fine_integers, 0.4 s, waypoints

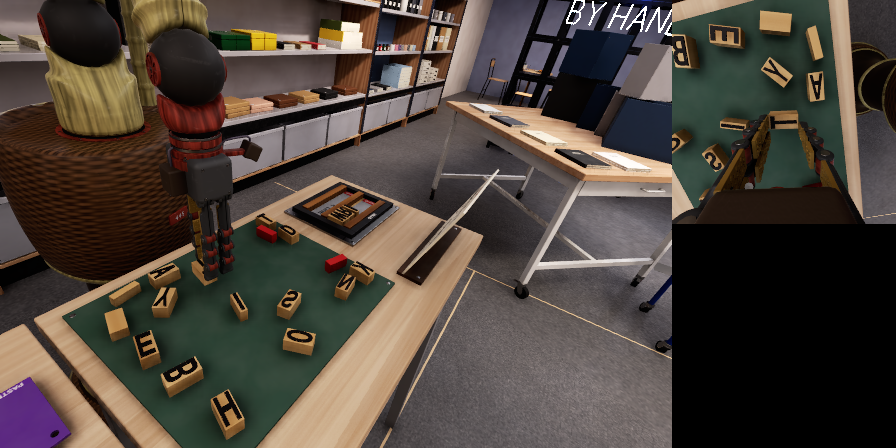R 454 -213 58, 1 0 -100, -90 44 0, 41. Base. Camera 745 -567 411, -21 82 -53, 94 32 12
45407,-21336,5794,-16572,26617,-30,4093,0,0,0

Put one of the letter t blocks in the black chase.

49215,-12660,7980,-17199,26275,102,3725,-7,-3,0
